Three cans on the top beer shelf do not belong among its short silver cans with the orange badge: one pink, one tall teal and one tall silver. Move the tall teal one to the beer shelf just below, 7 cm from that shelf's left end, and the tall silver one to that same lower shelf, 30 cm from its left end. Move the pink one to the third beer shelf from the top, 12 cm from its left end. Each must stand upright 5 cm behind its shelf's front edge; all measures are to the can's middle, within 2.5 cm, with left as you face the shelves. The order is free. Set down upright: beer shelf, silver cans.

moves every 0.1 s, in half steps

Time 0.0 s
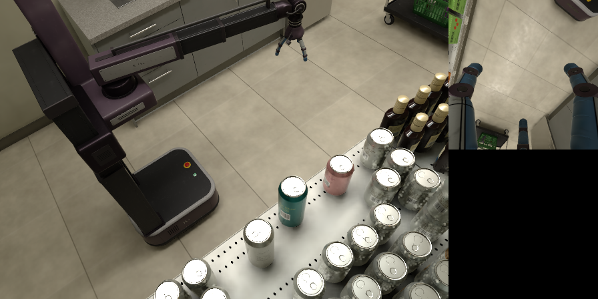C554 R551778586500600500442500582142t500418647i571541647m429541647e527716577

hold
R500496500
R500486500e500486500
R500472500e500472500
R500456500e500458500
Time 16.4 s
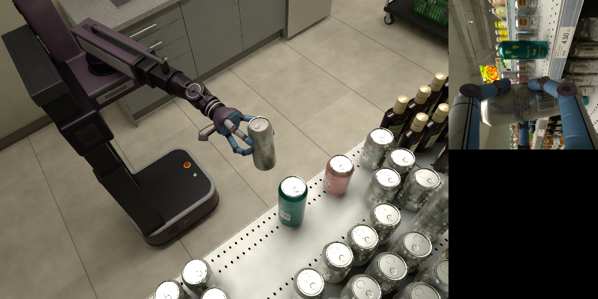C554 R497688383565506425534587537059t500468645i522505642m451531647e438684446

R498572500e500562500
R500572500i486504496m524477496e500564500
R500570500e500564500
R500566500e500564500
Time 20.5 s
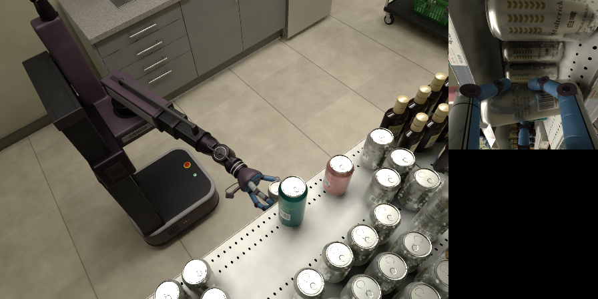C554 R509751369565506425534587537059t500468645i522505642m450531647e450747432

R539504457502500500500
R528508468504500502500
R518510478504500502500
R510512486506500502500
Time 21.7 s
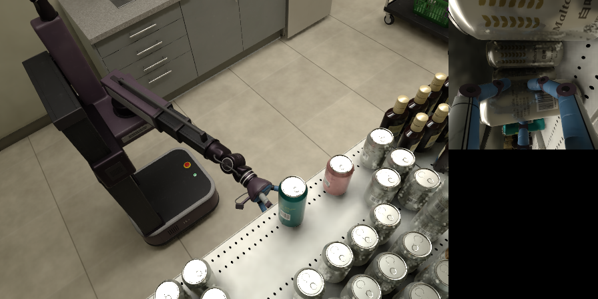C554 R516755361565514425530586541059t500467645i521504642m449530647e457747424

Ri487505496
hold
hold
R500498500
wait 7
R500500500500500500500t500506498i492502498m518486499
Rt500502499i497501499m505496500
Rt500499500i501500500m499500500
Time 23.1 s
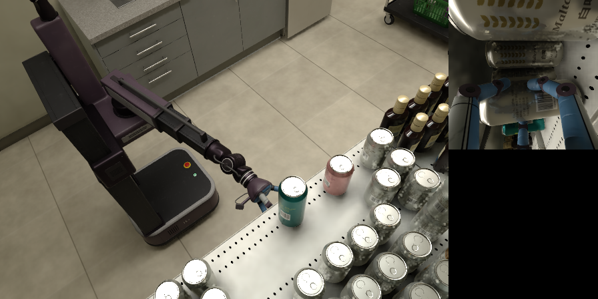C554 R516756361565514425530586542060t500467645i521504642m449530647e458747424

Rt500499500i501501500m499500500
Rt500498500i502502500m499500500
Rt500497500i502502500m499501500
Rt500491501i508507502m495503500
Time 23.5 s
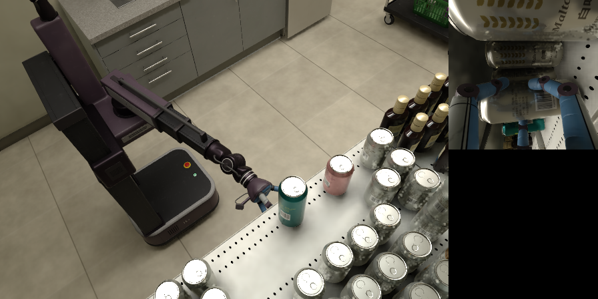C554 R516756361565514425530586542065t500464645i523506642m446531647e458747424

Rt500480501i519515504m490506500
Rt500478501i526520504m487508500
Rt500480501i526519503m487507500
Rt500483500i522516501
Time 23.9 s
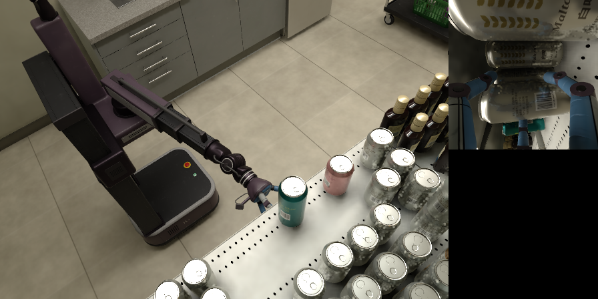C554 R516756361565514425530586542111t500441647i547525647m432539647e458747424

Rt500488500i514511500m497502500
hold
hold
R498500504i502501500
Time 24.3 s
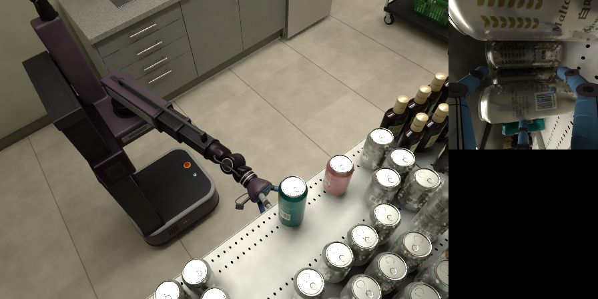C554 R516756361565514425530586542133t500429647i561535647m429541647e458747424

R488500514
R476500530
R457500549m501499500
R441500565m502499500
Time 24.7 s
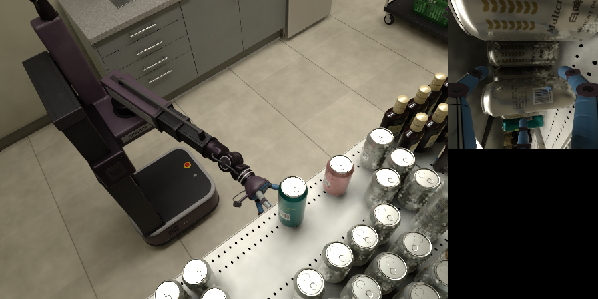C554 R513756364565514425530586542134t500428647i562536647m429541647e455747427

R423500575500502500500m503498500
R407500573500504500500m503498500
R397500548500510500500m504498500
R396500520500514500500m504498500
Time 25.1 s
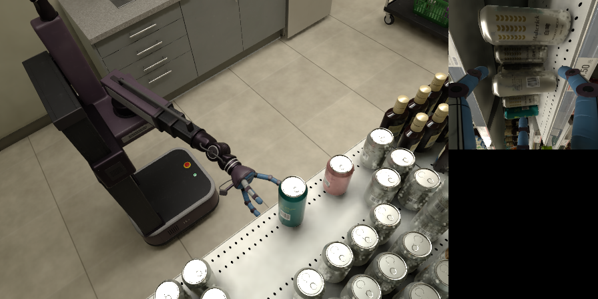C554 R500756375563514424531586541131t500428647i562536647m434538647e443747439

R412502495500516500500m504498500
R434502483500514500500
R460500483
hold
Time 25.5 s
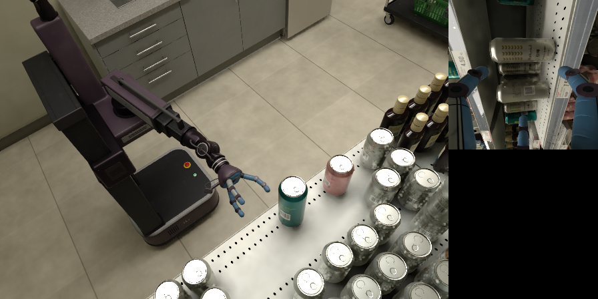C554 R488756374558514420533586539128t500429647i562536647m438536647e435747441

R492500496
hold
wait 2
R500498500
R500492500e500492500
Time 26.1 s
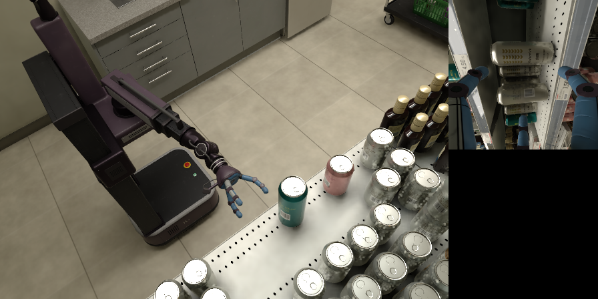C554 R487756374557514419534586539128t500429647i562536647m438536647e434747441

R500482500e500482500
R500468500e500468500
R500456500e500456500
R500446500e500448500
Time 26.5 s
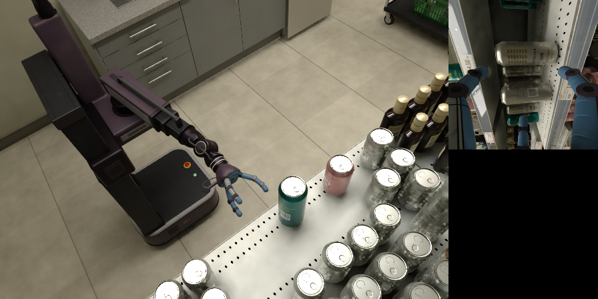C554 R487753374557514419534586538128t500429647i562536647m438536647e434743441

R500436500e500442500
R500426500e500438500
R500424500e500438500
R500426500e500436500
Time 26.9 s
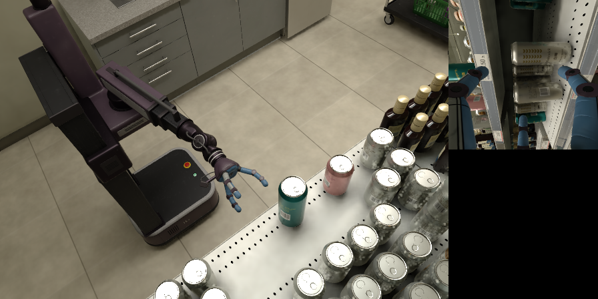C554 R487742374557513419534586538128t500429647i562536647m438536647e434734441

R500430500e500436500
R500432500e500436500
R500430500e500436500
R500430500e500436500
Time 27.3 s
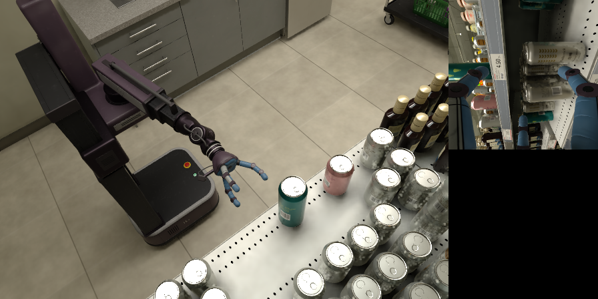C554 R487732374557512419535586537128t500429647i562536647m438536647e434724441

R500430500e500436500
R500430500e500436500
R500430500e500436500
R500430500e500436500
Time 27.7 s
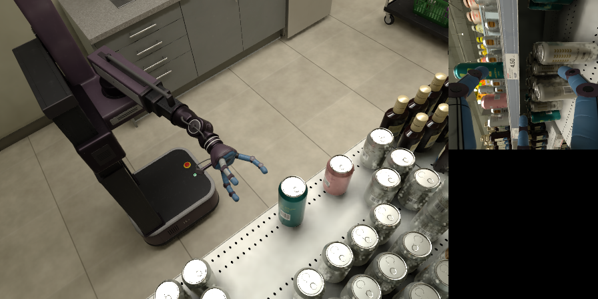C554 R487722374557512419535586537128t500429647i562536647m438536647e434714441

R500432500e500436500
R500432500e500436500
R500434500e500436500
R500432500e500436500
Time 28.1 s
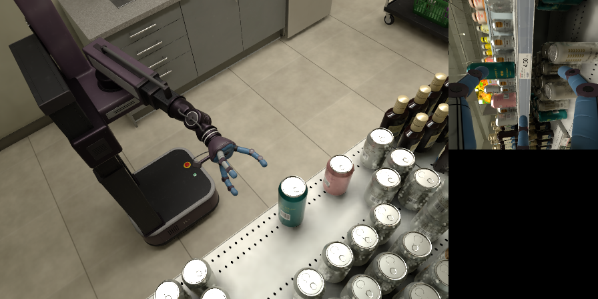C554 R487712374557512419535586537128t500429647i562536647m438536647e434704441

R500430500e500436500
R500430500e500436500
R500432502e500436500
R500430502e500436500
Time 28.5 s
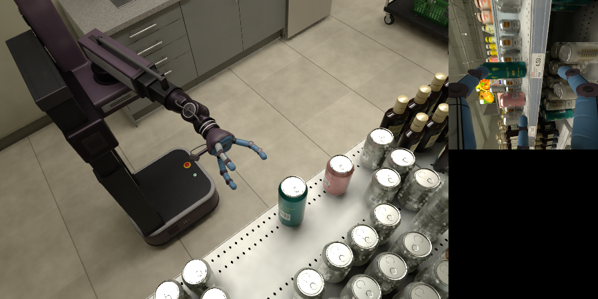C554 R487702374557512419535586537128t500429647i562536647m438536647e434694441

R500432500e500436500
R500432500e500436500
R500438500e500436498
R500446500e500438498
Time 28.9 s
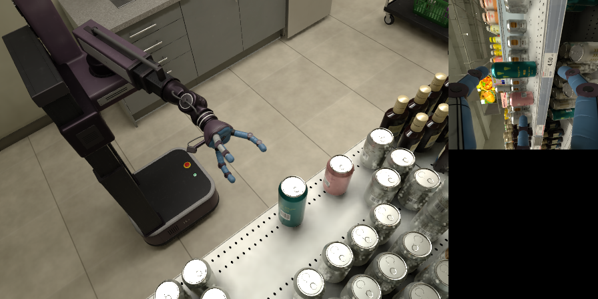C554 R487692374557513419534586538128t500429647i562536647m438536647e434684441

R500458500e500450498
R500470500e500466498
hold
hold
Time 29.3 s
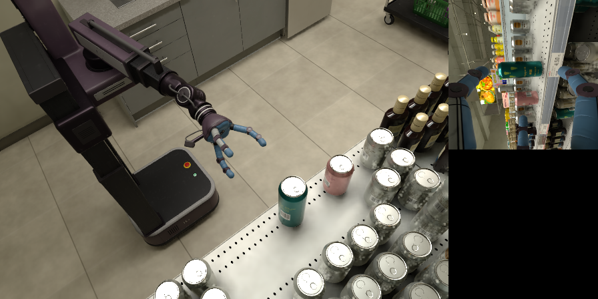C554 R487687374557514419534586539128t500429647i562536647m438536647e434678441

hold
hold
R508500490
R518500476
R533500454
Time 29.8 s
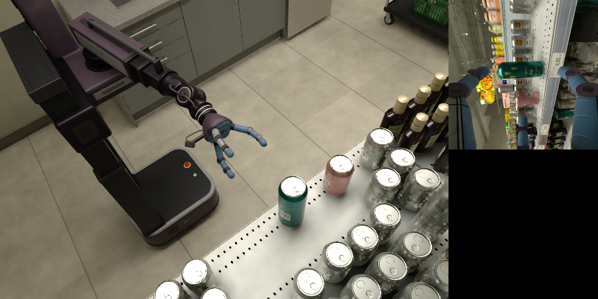C554 R488686373557514419534586539128t500429647i562536647m438536647e435677440

R545500437
R553500427
R555500423
R553500427
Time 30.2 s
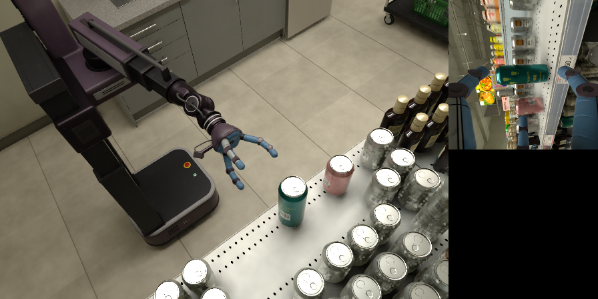C554 R495686362557514419534586539128t500429647i562536647m438536647e442677430

R549500433
R541500443
R533500454
R522500470
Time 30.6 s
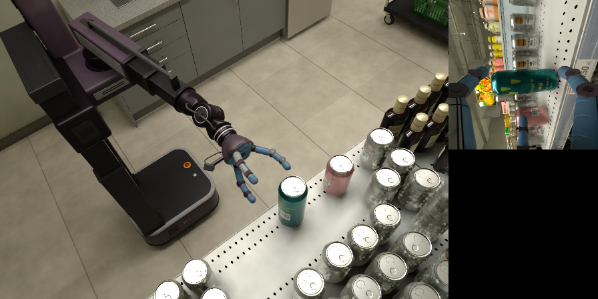C554 R502686353557514419534586539128t500429647i562536647m438536647e449677420

R512500482
hold
hold
hold
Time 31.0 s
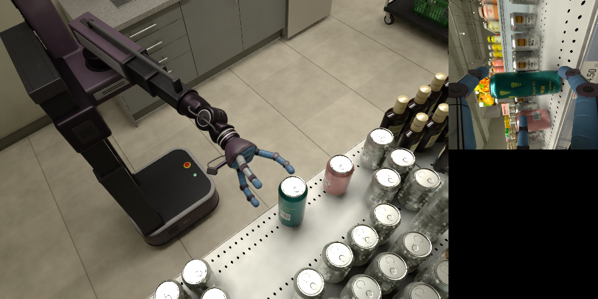C554 R504686350557514419534586539128t500429647i562536647m438536647e451677418

hold
R506500492
R514500480
R525500466
R531500458
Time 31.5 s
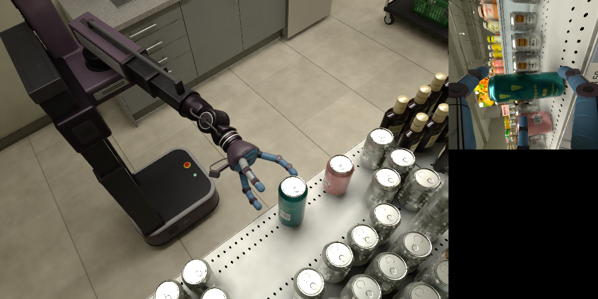C554 R506686347557514419534586539128t500429647i562536647m438536647e453677416

R533500454
R533500454
R531500456
R527500464
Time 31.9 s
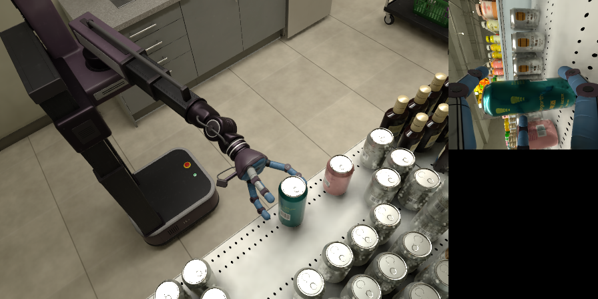C554 R511686340557514419534586539128t500429647i562536647m438536647e458677409

R518500476
hold
hold
Rt500501500i498499500m501499500
Rt500507500i493496500m506496500
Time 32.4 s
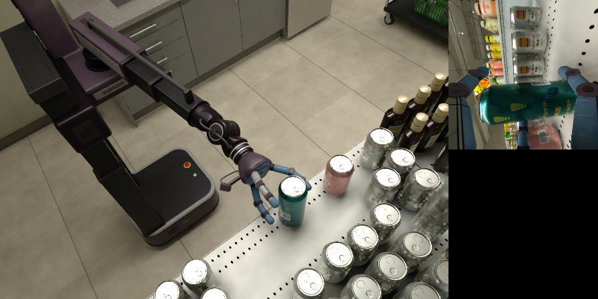C554 R512686338557514419534586539127t500429647i562536647m438536647e460677406

Rt500511500i490494500m509495500
Rt500510500i490495500m509495500
Rt500507500i490494500m509495500
Rt500504500i490494500m509495500
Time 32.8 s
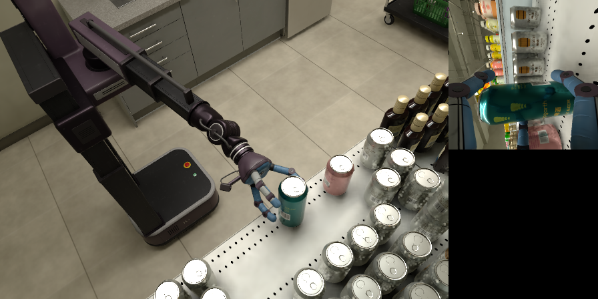C554 R512686338557514419534586539103t500441647i550529647m447531647e460677406

Rt500504500i490494500m498501500
Rt500506500i490494500
Rt500508500i490494500
Rt500508500i490494500
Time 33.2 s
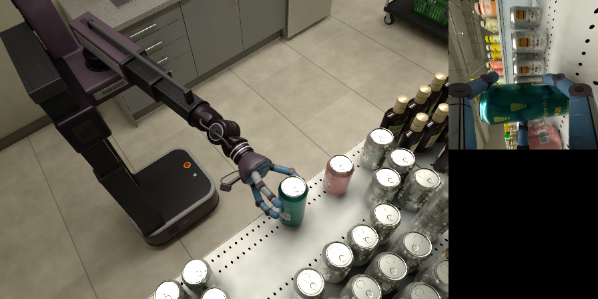C554 R512686338557514419534586539090t500447647i538522647m446531647e460677406

Rt500508500i495497500
Rt500509500i495497500
Rt500511500
Rt500502500i495497499m504498500
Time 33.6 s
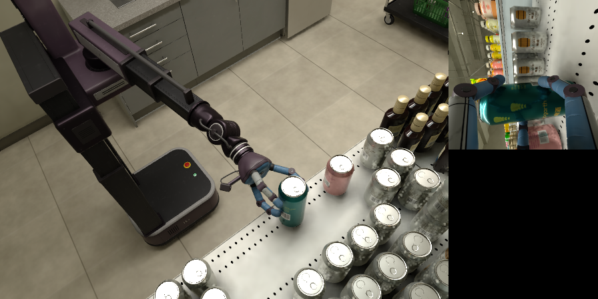C554 R512686338557514419534586539078t500459647i531518647m446531647e460677406

R500500500t500507498i488493496m515491500
Rt500504500i500501500m503498500
Rt500506499i494497498m506497500
Rt500512498i485494495m517490500
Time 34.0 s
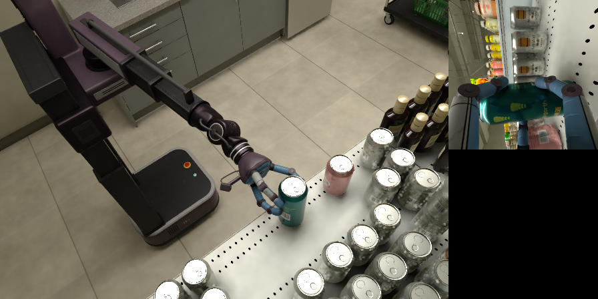C554 R512686338557514419534586539070t500464646i528515646m448530647e460677406

Rt500518494i475488489m528484497
Ri478491491m530483497
Ri483497494m531482496
R500496500t500511496i487503496m528484497
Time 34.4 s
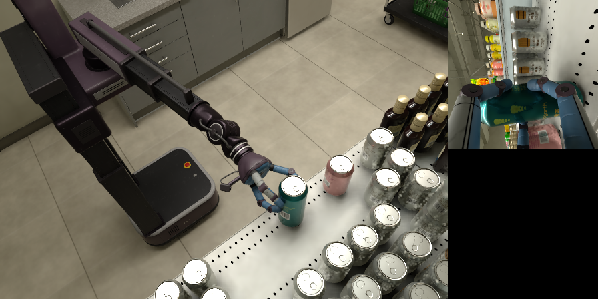C554 R512686338557514419534586539058t500471644i520505642m448530647e460677406

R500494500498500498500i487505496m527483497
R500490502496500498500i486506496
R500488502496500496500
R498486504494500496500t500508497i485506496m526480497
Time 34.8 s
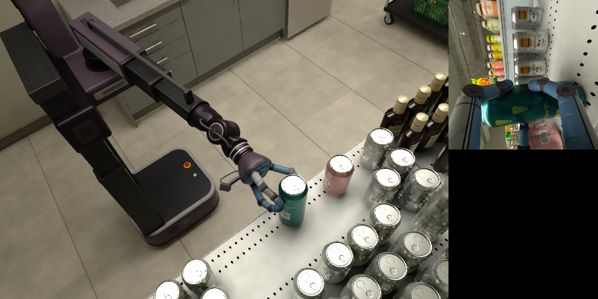C554 R512685338557513419534586538058t500473644i520507643m448533647e460677406

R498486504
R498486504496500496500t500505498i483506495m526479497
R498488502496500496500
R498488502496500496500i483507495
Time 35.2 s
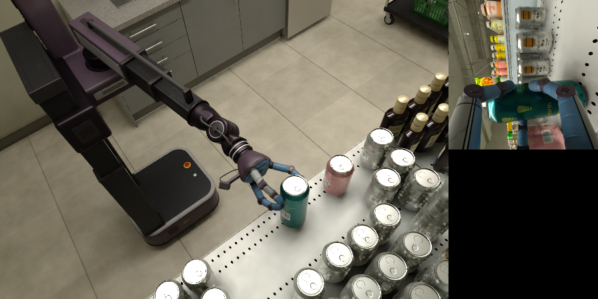C554 R512683338557510419536586536056t500475643i519509644m446530647e459677407

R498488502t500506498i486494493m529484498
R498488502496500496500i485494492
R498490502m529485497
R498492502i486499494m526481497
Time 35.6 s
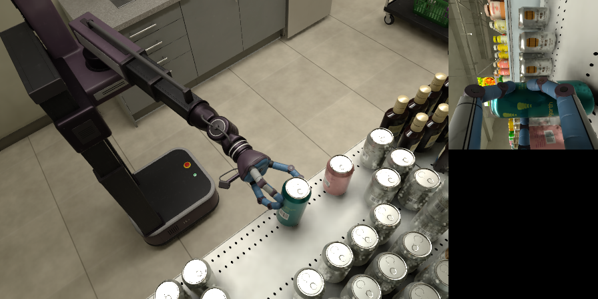C554 R512682339557507418537586534053t500476643i520504643m450533647e459677407

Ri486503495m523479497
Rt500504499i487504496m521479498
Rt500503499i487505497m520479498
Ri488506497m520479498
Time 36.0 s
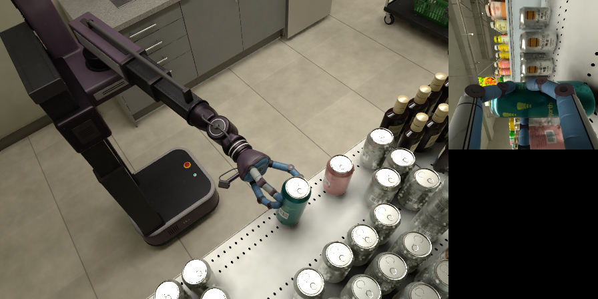C554 R512682339557507418538586533053t500476643i519504642m449532647e459677407

Ri489507497m519480498
R498498504t500502499i490507498m518481499
R490498516i491507498
R478498532i491507498
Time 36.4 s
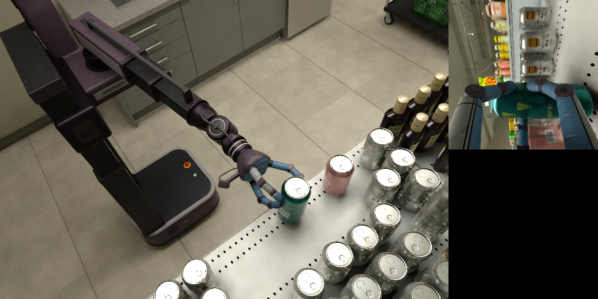C554 R512682339557507418538586533053t500476643i518505643m447530647e459677407

R457496557i491500496m524487498
R441494581t500502499i490499495m526486498
R424496603t500503499m526485498
R420496619i488501495m522483498
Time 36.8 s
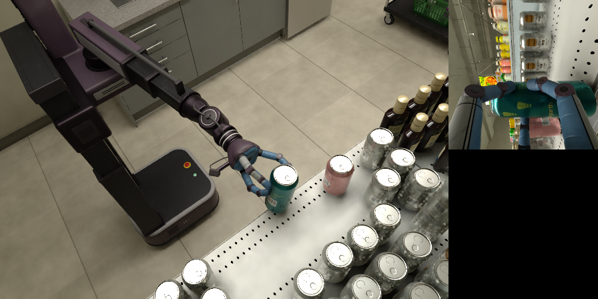C554 R504681349557507418538586533053t500476643i520504643m450533647e451677418

R432498633500498498500t500503499m519482499
R458498641500496498500t500502499i488503496m518482499
R502498640500492498500
R544500633498490500500m518483499
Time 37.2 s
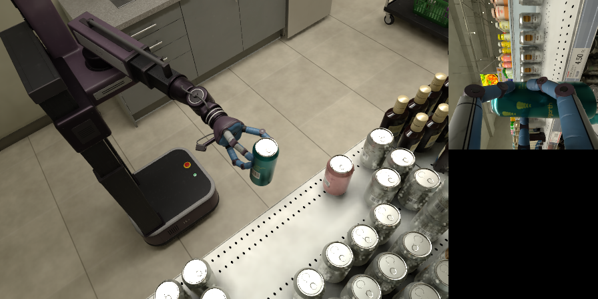C554 R497681370559507419537586534054t500475643i520504642m449532647e442677437

R580500621498486500500t500503499m519483499
R600500612500486500500i487503496
R610498606500486498500m519482499
R614498604500486498500m520482498
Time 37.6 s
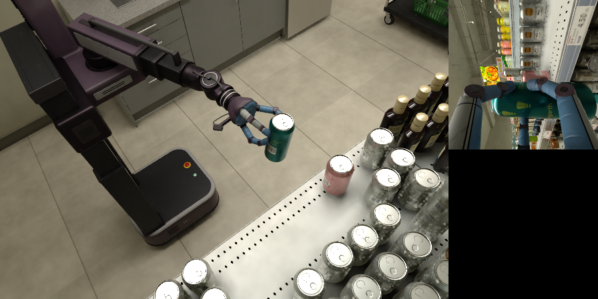C554 R510681388564506423535587536054t500476643i519504643m449531647e450677450

R616498604500486498500i487502495
R614498604500486500500t500504498
R611498600500486500500
R601498592500486500500
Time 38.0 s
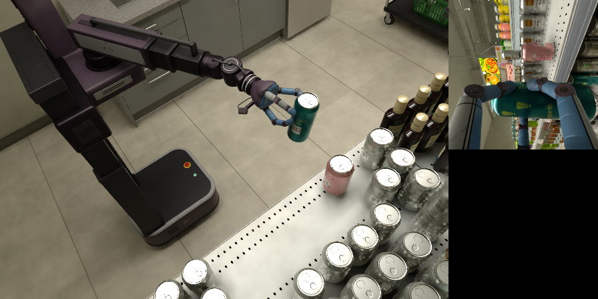C554 R528681404569506428532587538054t500476643i519504643m448531647e464677459

R583498575500488498500m521482498
R563498557
R537498535500494498500
R520498518
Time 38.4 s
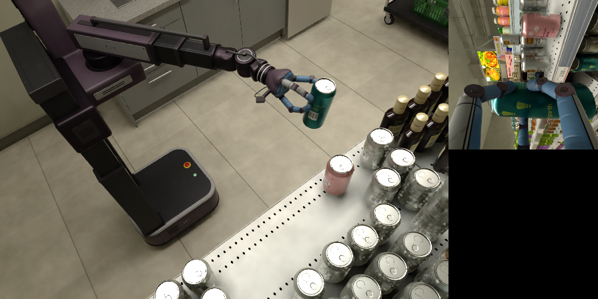C554 R540681414573506432530587540054t500476643i519504643m448531647e472677466

Rm521481498
hold
hold
hold
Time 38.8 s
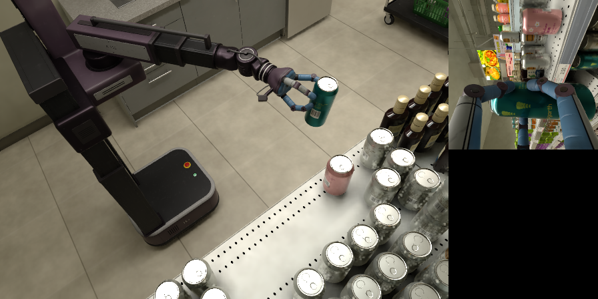C554 R541681415573506432530587540054t500476643i519504642m448530647e473677466

R498500500i487502495
R498504500
R498512500
R498522500m522481498e500524500
R500534500e500534500
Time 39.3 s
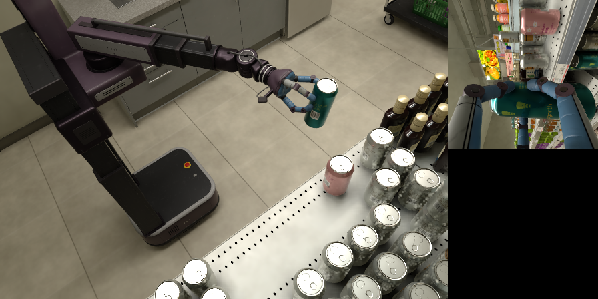C554 R541683415573506432530587540054t500476643i519504642m448530647e473679466

R500544500e500546500
R500556502e500554500
R498568502e500560500
R498574502e500562500
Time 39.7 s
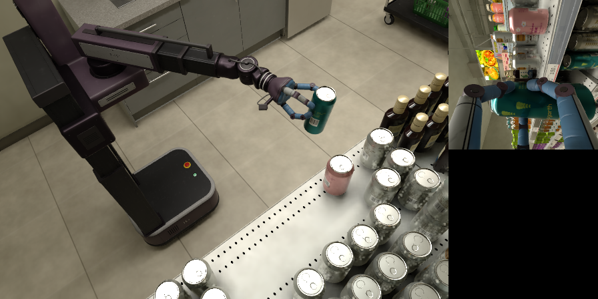C554 R541692415573506432530586540054t500476643i519504642m448530647e473687466

R498574500e500564500
R500572500500500498500e502564500
R500570500e502564500
R500570500e500564500
